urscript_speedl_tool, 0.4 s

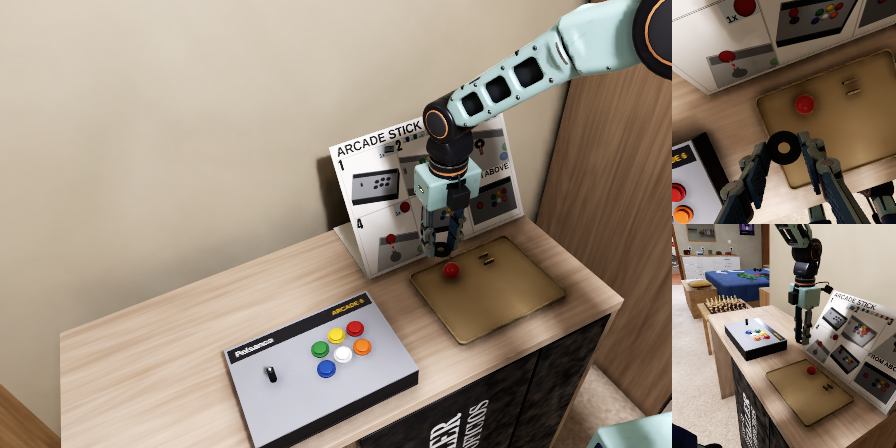R 137 669 658, 0 100 3, 95 -1 33, 36. Base. Camera 817, -7 67 74, 100 10 0

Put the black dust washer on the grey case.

speedl(in_tool([-0.053, -0.223, -0.004, 0.02, -0.01, -0.52]), a=5)
rq_move(204)
set_base([0.000, 0.000, 0.000])
